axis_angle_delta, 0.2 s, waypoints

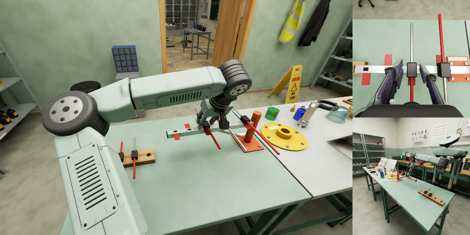R 688 -193 939, 46 3 -89, 7 -100 0, 40. Base. Camera 243 -12 1295, 80 -11 -58, -14 -99 0

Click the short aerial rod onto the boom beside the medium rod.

position: 0.0 0.0 0.3; rotation: 0.67 0.72 0.17 0.1
base: 0.0 0.0 0.0
